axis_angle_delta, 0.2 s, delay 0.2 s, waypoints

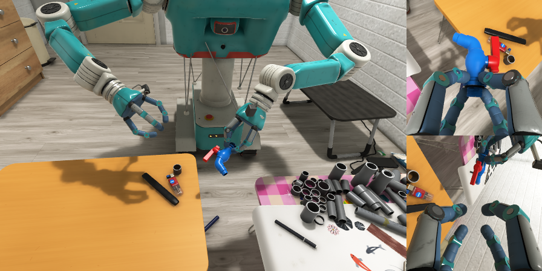R 601 -234 515, 45 77 -45, 71 -1 70, 31, tips 0 -22 123, 22 0 123, 0 22 123, -22 0 123. L 615 -39 451, 37 -53 -76, 8 -80 60, 20, tips 0 17 121, 17 0 122, 0 -17 122, -18 0 122. Camera 1054 -162 859, -77 7 -64, 7 100 3

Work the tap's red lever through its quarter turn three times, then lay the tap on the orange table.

right position: 1.0 0.7 -0.7; rotation: 0.72 0.01 -0.69 8.6; index: 0.1 0.0 0.1; middle: 0.0 0.1 0.1; ring: -0.1 0.0 0.1
left position: -1.2 -7.5 1.9; rotation: -0.92 0.32 0.22 6.7; gripper: 0.6; thumb: 0.0 -2.1 -1.3; index: -3.3 0.0 -2.5; middle: 0.0 3.1 -2.3; ring: 3.2 0.0 -2.3
